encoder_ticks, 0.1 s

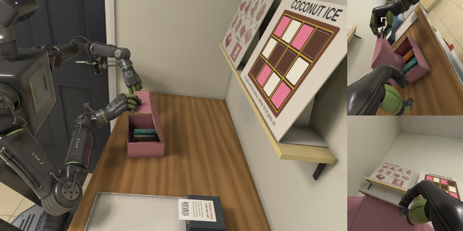R joints 42 27 -76 127 -55 -65 91, 457 34 222, 86 42 -30, 33 -2 94, 0, tips 15 39 124, 23 52 124, 9 53 124, -10 43 56, -22 42 51. L joints 74 76 -71 115 103 -57 -49, 439 263 141, 28 5 -96, -21 98 -1, 31, tips 15 -24 124, 24 -70 125, 6 -70 125, -10 -40 66, -21 -39 59. Torso joints 409. Base. Camera 445 -849 706, 16 84 -51, 99 -13 10
2527,2356,1182,3494,1418,1303,3081,0,15,39,124,23,52,124,9,53,124,-10,43,56,-22,42,51,2894,2911,1238,3355,3216,1403,1490,31,15,-24,124,24,-70,125,6,-70,125,-10,-40,66,-21,-39,59,409,0,0,2048

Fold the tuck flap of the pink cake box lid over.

2495,2370,1159,3534,1406,1290,3073,0,16,63,113,21,42,120,5,40,117,-10,43,55,-21,41,52,2906,2892,1247,3279,3252,1348,1483,31,15,-24,124,24,-70,125,6,-70,125,-10,-40,66,-22,-39,58,409,0,0,2048
